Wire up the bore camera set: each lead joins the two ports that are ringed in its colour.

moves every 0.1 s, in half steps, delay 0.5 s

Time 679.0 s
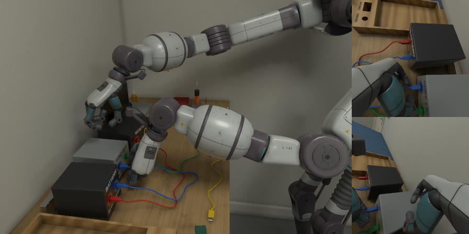C525 R439601458498600496417496444011t524535634i526580635m509554592e543552555 L461635440452566558504436577017t524468634i525415635m509446592e596608405

R553402525501512496500 L564494540482536504500
R553402525503512495500e501450535 L564494548482536505500
R553400525503510497500e500446531 L562496554482536505500
R552406522503510497500 L561496558482534505500
R548416521503510497500 L559496559482534504500
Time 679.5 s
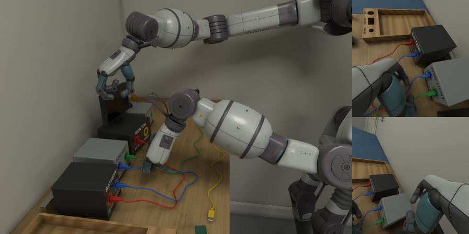C525 R453576464498600497412497452011t524536634i526580635m509554592e543543569 L477630446465574558527449582015t524467633i526417635m509446592e605611396

R537432516503508497500 L559498564482534504500
R525450513501506496500 L559498564482534504500e504496486
R515472506501504496500 L559500564481536503500
R506490502 L559498566480536505500
L558498569482534505500
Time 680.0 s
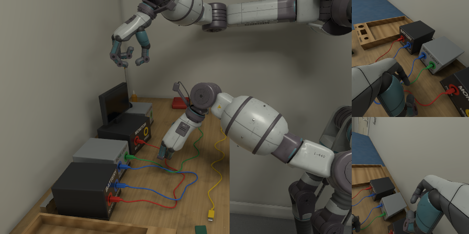C525 R465554470500600499408499460011t524536634i526580635m509554592e544531578 L493629459477581554552464577015t524467633i526417635m509446592e611612390

L560498570482534505500
L560498570482534504500e487492503
L560500568482534504500
L558502568482534504500
L558504568482536504500
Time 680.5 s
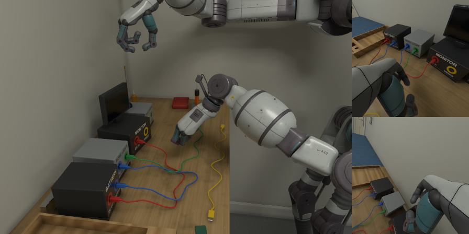C525 R469547472501600500407501463011t524536634i526580635m509554592e544528579 L511629477489590543577481561015t524467633i526417635m509446592e612612389

R500500500 L557502565482534505500
L558504563480534505500e477492517
L558508563480534505500e474492518
L556510563482534504500e476492520
L553516558482534504500
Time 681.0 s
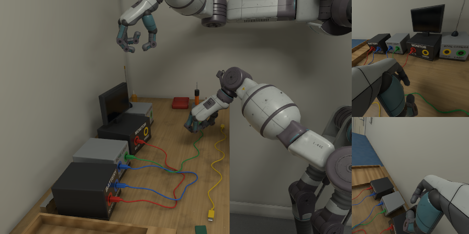C525 R469547472502600500407502463011t524536634i526580635m509554592e544528579 L525630493495595531592492539015t524467633i526417635m509446592e608611391

L548520552482534504500
L544526545482534504500
L538528537484530504500
L528524526487524503500
L520518518491518502500
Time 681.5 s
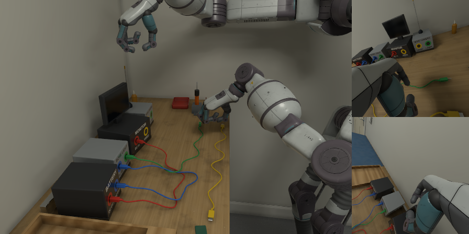C525 R469547472501600500407501463011t524536634i526580635m509554592e544528579 L540632508497599514599501510015t524467633i526417635m509446592e602609396

L512510509496510501500
hold
hold
hold
L503508521e493502519
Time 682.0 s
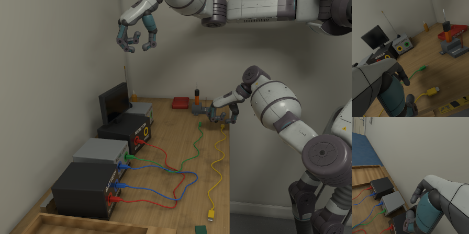C525 R469547472501600500407501463011t524536634i526580635m509554592e544528579 L548638516496600502599505486015t524467633i526417635m509446592e599608400

L506518541500498500500e492508537
L508524548e496514546
L508526539500498500500e502516540
L505530526500498500500e505514526
L503530513e507510512
L501530502e510506503
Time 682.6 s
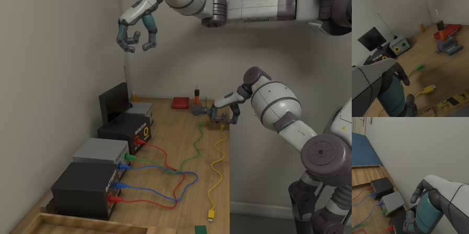C525 R469547471501600500407501463011t524536634i526580635m509554592e544528579 L549640519496600501599504484015t524467633i526417635m509446592e599609404

L502530501
L500518500
hold
hold
Lt500500501
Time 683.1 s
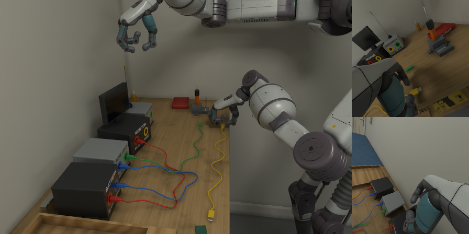C525 R469547472501600500407501463011t524536634i526580635m509554592e544528579 L551648527496600501599504486015t524467633i526417635m509446592e600612409

Lt500499501i500502500
Lt500496500i500505500
hold
L498504499t500496500i500505500
Li500505500
hold
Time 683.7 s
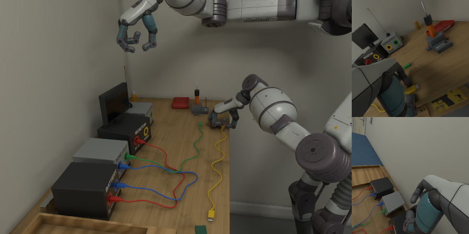C525 R469547472501600500407501463011t524536634i526580635m509554592e544528579 L551650527496600501599504486014t524466633i526419635m509446592e601612409

Lt500498500i500505500
Lt500497500i500505500
Lt500501500i500500499
L501502498t500499499i500501499m500500499
Lt501497498i501503498m500501496
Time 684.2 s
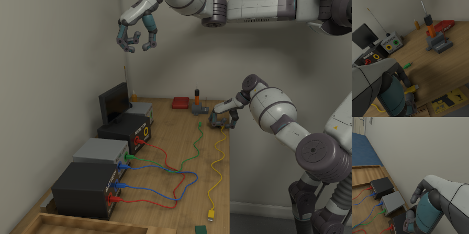C525 R469547472501600500407501463011t524536634i526580635m509554592e544528579 L551650527496600501599504486006t524462633i527425635m509446592e601613409

Lt501496499i501504498
L500502500t501495499i501505498m500500496
Lm500500496
Lm500500496
L500504500m500500496
Lm500500496
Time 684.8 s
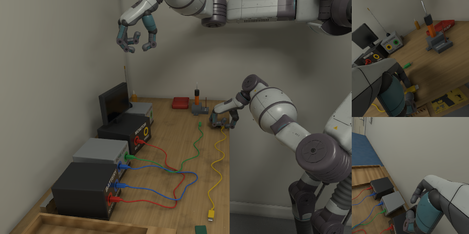C525 R469547472501600500407501463011t524536634i526580635m509554592e544528579 L551650526496600501599504486003t524461632i527427634m509447589e601613409

hold
Lm500499497
hold
hold
L498502499504500499500m500499498
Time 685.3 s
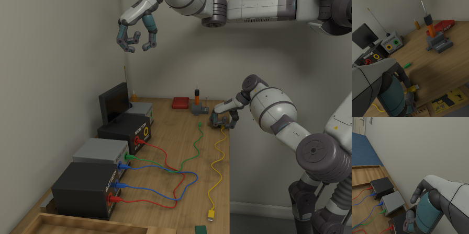C525 R469547472501600500407501463011t524536634i526580635m509554592e544528579 L551650526496600501599504486003t524460632i527427635m509446583e601613409

L498502499511500497500
L498502499520500495500
L501500498529500493500
L501500498533500492500
L501502498536500491500
L501504498538500491500
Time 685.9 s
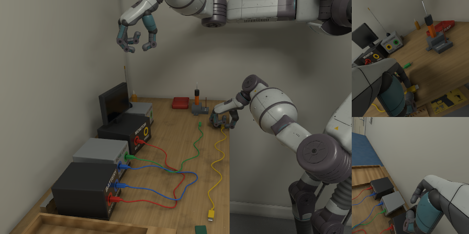C525 R469547472501600500407501463011t524536634i526580635m509554592e544528579 L551650527497600506599504486004t524460632i527428635m509444578e602613408

L499502498538498491500
L501504498535498493500
L501504498531500494500
L501502498526500495500
L500502500520500495500
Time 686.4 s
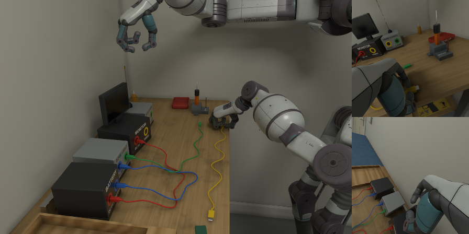C525 R469547472501600500407501463011t524536634i526580635m509554592e544528579 L551650528504595532599501487004t525460632i527427635m509444578e612616397

L500502500513500497500
hold
L500502500
hold
hold
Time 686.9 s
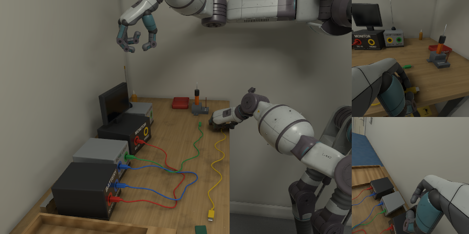C525 R469547472501600500407501463011t524536634i526580635m509554592e544528579 L551650528509583555599498487004t525460632i527428635m509444578e620618390

L500484500t501489496i502511495m500500502
L498466499500498500500t502482492i503518491
L492454500498490499500t503477489i505522487
L487454501498484499500t503477488i503522486
L482452499498476499500t503476488i503524485m500500499e496512532
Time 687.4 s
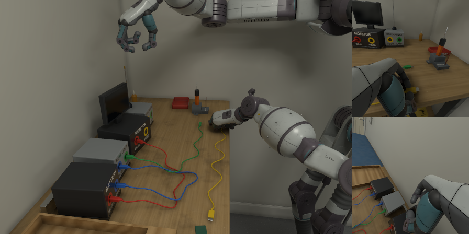C525 R469547472501600500407501463011t524536634i526580635m509554592e544528579 L551650528509582556599498487004t525460632i527428635m509444578e621618390

L475452500498468499500t505476487e493516542
L465456499496464501500i505524484e492518554
L459468497496464501500e492518562
L454476496496462499500e489516563
L451484497496462499500e487514565
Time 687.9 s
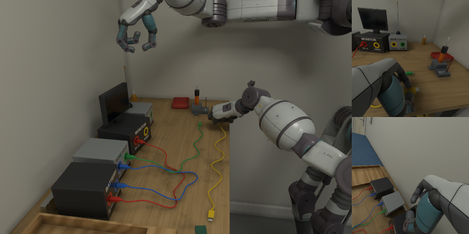C525 R469547472501600500407501463011t524536634i526580635m509554592e544528579 L548639528503583556600498498003t523459633i527428636m509444580e620619393

L447488496494462500500e484512568
L443490495494462500500e481508570
L443494497496462501500e481504570
L442496499496462501500e479500569
L443496497496460501500e475496570
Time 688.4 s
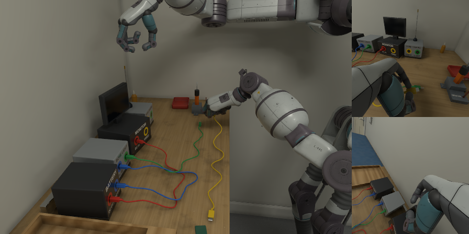C525 R469547472501600500407501463011t524536634i526580635m509554592e544528579 L537631527486584552595497530003t523459633i527428636m509444579e618623408

L441498496496460501500
L441502496494462500500
L440502498494462498500
L440502498496462499500e460476564
L440504500496462501500e438458545
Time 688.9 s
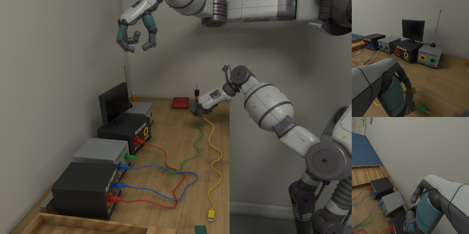C525 R469547472501600500407501463011t524536634i526580635m509554592e544528579 L522630525470586542580498560003t523459633i527428636m509444579e613624425

L440504498496462501500e425446534
L440506498496462499500e422440535
L442510499496462499500e426436538
L442514501496462499500e432434544
L446520502496464499500e444438553
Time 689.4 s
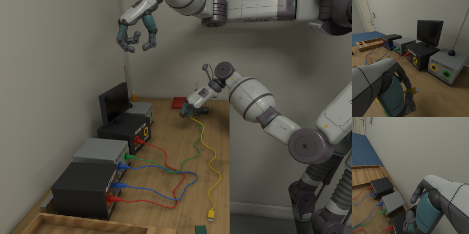C525 R469547472501600500407501463011t524536634i526580635m509554592e544528579 L504630524458587525553501585003t523459633i527428636m509444579e603619440

L451526503496468499500e455444558
L455524505496472499500e463448554
L457520505498478499500e466448549
L464514505501488498500e470452533
L468506504501496498500e474458518
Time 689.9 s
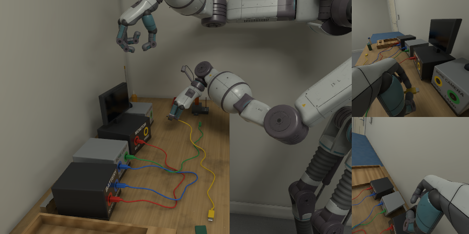C525 R469547472501600500407501463011t524536634i526580635m509554592e544528579 L490634523453588509524503597003t523459633i527428636m509444579e586603451

L481500503e483474508
L494502500500500500500e493492502
hold
hold
hold
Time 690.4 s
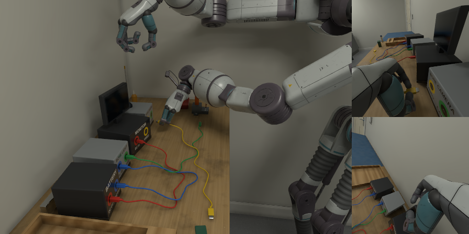C525 R469547472501600500407501463011t524536634i526580635m509554592e544527579 L479638524453588499508505600003t523459633i527428636m509444579e577590462

hold
hold
Lt506476487i505524483m500500499
L493498502499498496500
L479494507497496489500e480460530
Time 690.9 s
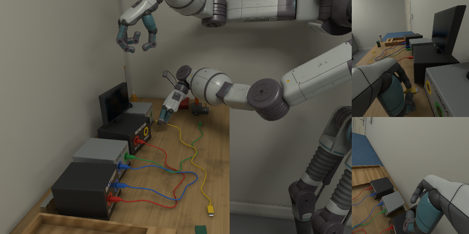C525 R469547472501600500407501463011t524536634i526580635m509554592e544528579 L479638524453588499508505600003t523459633i527428636m509444579e576589462

L468488510495496486500e472440542
L471490509497496489500e476442541
L478494506498498493500e485458533
L482496504e490470522
L487498503501500498500e492480512
hold
